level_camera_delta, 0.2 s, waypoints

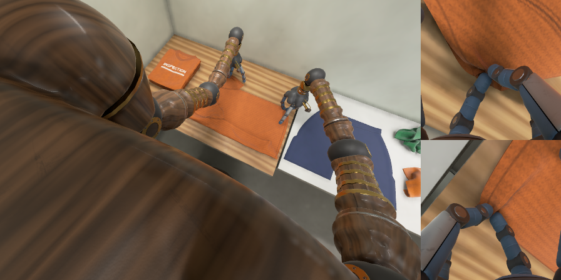R 515 834 523, 0 100 0, -89 0 46, 0, tips 0 -9 179, 119 0 176, 0 10 180, -118 0 175. L 142 827 806, 0 100 0, -45 0 -89, 0, tips 0 7 180, 117 0 176, 0 -11 179, -119 0 176. Base. Head 38 70. Camera 1657, 0 94 33, 100 0 0

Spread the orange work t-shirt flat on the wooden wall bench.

R499497499501500500501t500526483i498500501m500464472r502500501 L498492497500500500500t500474482i499500500m500536474r503500501 B500500500
